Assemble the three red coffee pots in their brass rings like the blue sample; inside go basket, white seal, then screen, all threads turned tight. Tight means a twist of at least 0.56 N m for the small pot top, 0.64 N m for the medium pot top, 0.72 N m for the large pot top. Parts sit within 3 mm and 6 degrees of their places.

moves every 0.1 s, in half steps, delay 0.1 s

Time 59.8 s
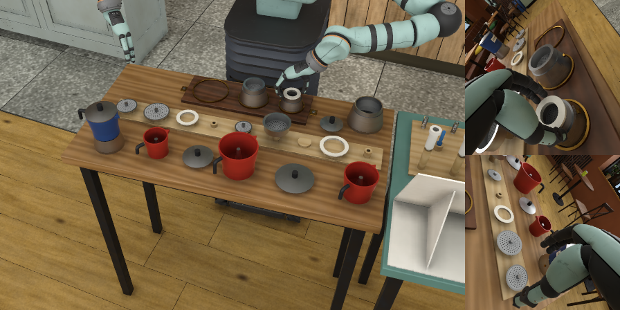C546 R419704545500600499541499409074t513496605i518583605m503582605e393662638 L536730533498600506600502507056t513495604i518427606m503427605e632678544

Lm501498500
hold
L501496502t499500500
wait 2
L501496502
L501488502
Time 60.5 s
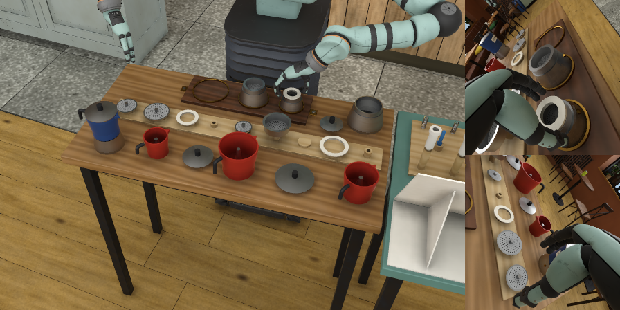C546 R419704545500600499541499409074t513496605i518583605m503582605e393662638 L536730533498600506600502507062t512498604i518423606m504424605e631678543

L500476500500498500500
L487462489498490499500
L469456478498482499500t500496500i500502500m500503500
L445466461498474499500t500491500i500507500m500509500
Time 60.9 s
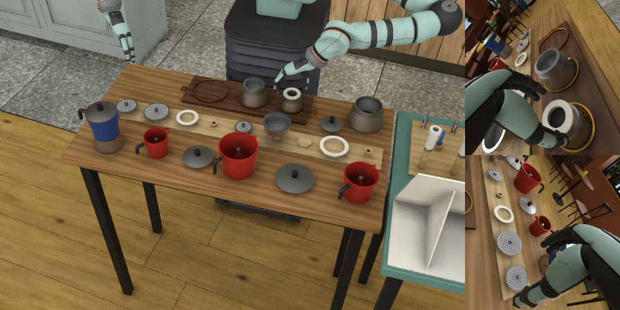C546 R419703545500600499541499409074t513496605i518583605m503582605e393662638 L533724531498600505599501513062t512498604i518423606m504424605e629675540

L425482449498470499500t500487500i500511500m500512500
L415494443496468499500t500488500i500511500m500512500
L415502441496466499500t500489500i500511500m500511500
L420508444496468499500t500498500i500502500m500501500
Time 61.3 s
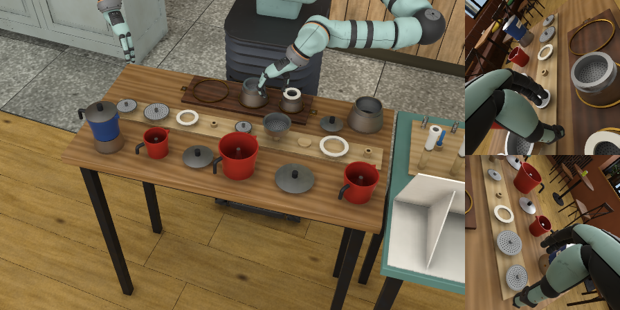C546 R419704545500600499541499409074t513496605i518583605m503582605e393662638 L514722518499600503593500538034t513484604i518437606m504438605e610679531

L427514448496470499500t501489498i499508498m500503499
L443524460496474499500t500498500i500504500m500503500
L462532475496482499500t500498500i500503500m500501500
L482522488496490501500t501489497i500509498m500505499
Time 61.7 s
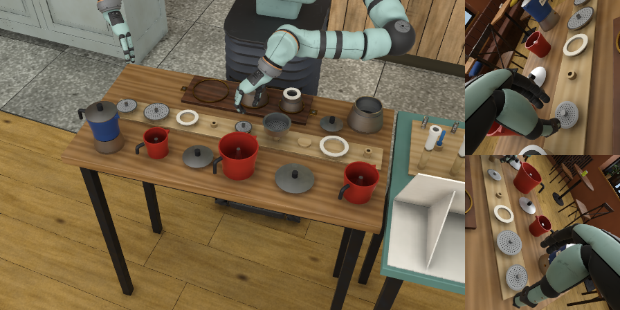C546 R419704545500600499541499409074t513496605i518583605m503582605e393662638 L501727509500600501584499554025t513479604i518442605m504441605e595683528

Lt500499500i500502500m500501500
Lt501491498i500506499m500504500
L504500501t499506502i500496501m500499501
L502502501t499508502i500493501m500496501
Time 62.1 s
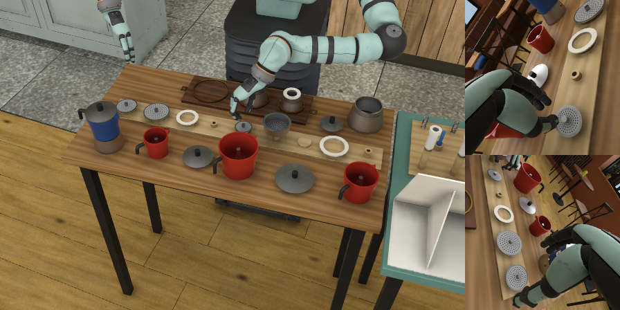C546 R419704545500600499541499409074t513496605i518583605m503582605e393662638 L501728508500600500583500556014t513472603i518447604m504444605e594684528

L504520501
L506538500m500497500
L504542501t500502500
L502534501498500501500
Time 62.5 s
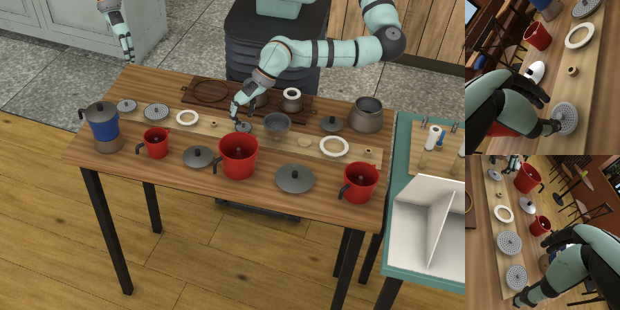C546 R419704545501600499541499409074t513496605i518583605m503582605e393662638 L501735508500600500583500556029t512481605i518440606m504440605e595689529

L502518501
hold
L502498501
Lt501496500i500504500m500503500
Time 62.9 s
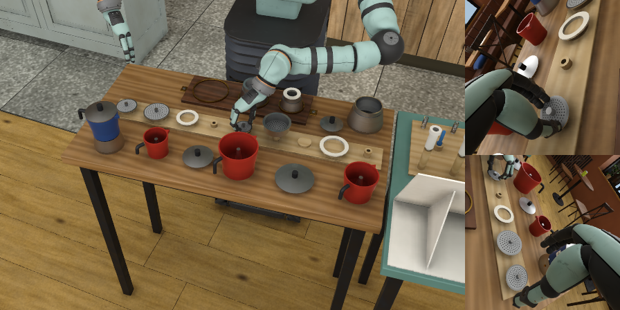C546 R419704545500600499541499409074t513496605i518583605m503582605e393662638 L501738508500600499583501556028t512481605i518440606m504440605e594690530

Lt500493500i500506500m500505500
Li500506500
Lt500494500i500506500m500505500
Lt500494500i500506500m500505500
Lt500494500i500506500m500505500
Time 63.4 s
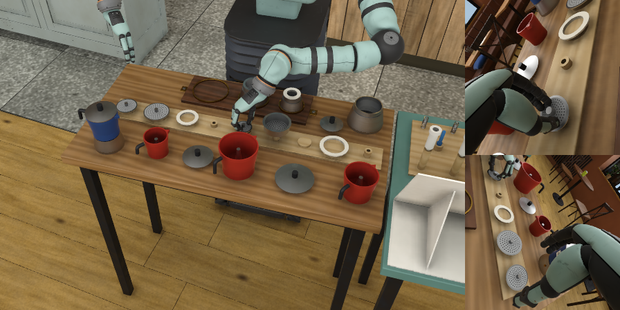C546 R419704545500600499541499409074t513496605i518583605m503582605e393662638 L501738508500600499583501556016t512475605i518447606m504446605e594690530

Lt500493499i500507499m500505500
Lt500493499i500507499m500505500
Lt500494500i500501500m500505500
Lt500499500m500505500
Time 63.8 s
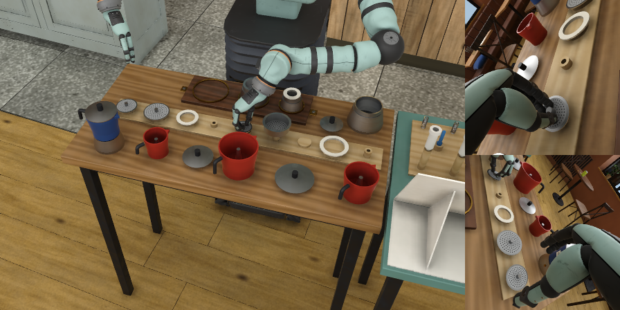C546 R419704545500600499541499409074t513496605i518583605m503582605e393662638 L501738508500600499583501556005t512470605i518451606m504452605e594690530

Lm500505500
Lt501494498i500505498m500500499
Lt501490497i499508498m500500499
hold
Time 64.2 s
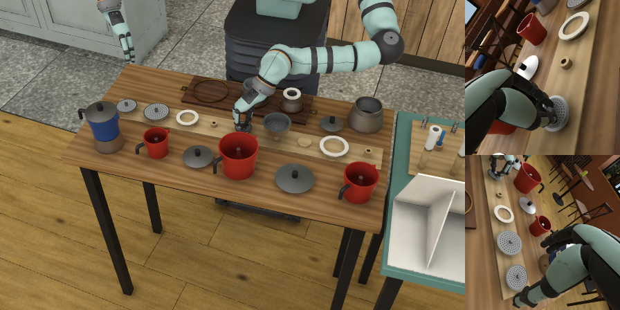C546 R419704545500600499541499409074t513496605i518583605m503582605e393662638 L501738508500600499583501556002t512468605i518451606m504455605e594690530

L502494501i499507498
L503476503500504500500
L508454506500508500500t502494498i500506498
L523440516500514500500
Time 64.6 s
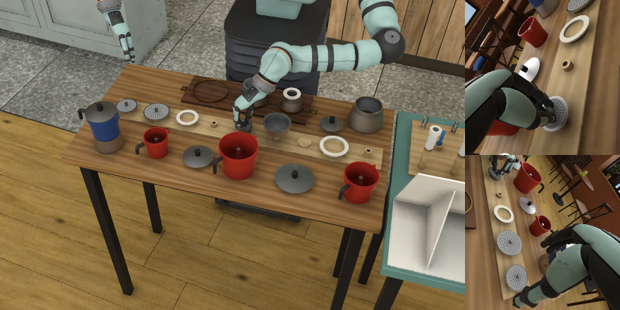C546 R419704545501600499541499409074t513496605i518583605m503582605e393662638 L502733508500600499585501553002t511468605i518451606m504455605e596687529

L542436530500522500500
L560442541500528500500t502493498i499507498
L574454550502530499500t502492498
L582466556502530499500
